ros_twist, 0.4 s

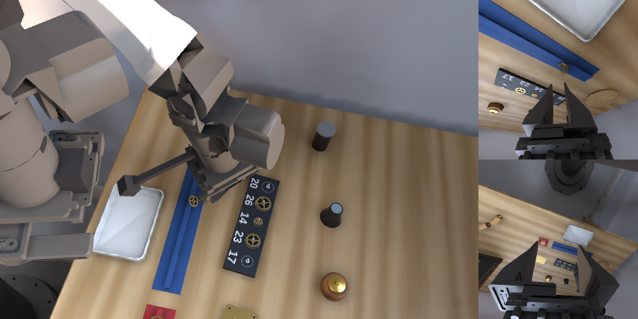R 324 -65 223, 3 1 -100, -6 100 1, 75. L 526 75 42, 28 13 -95, -43 90 -1, 22. Camera 510 -250 633, 9 55 -83, 100 -3 9

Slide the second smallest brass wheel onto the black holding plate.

right_twist: {linear: {x: 0.000, y: 0.000, z: 0.000}, angular: {x: 0.00, y: 0.00, z: 0.00}}
right_gripper: {position: 0.075}
left_twist: {linear: {x: -0.024, y: 0.025, z: -0.035}, angular: {x: -0.02, y: 0.07, z: 0.29}}
left_gripper: {position: 0.022}
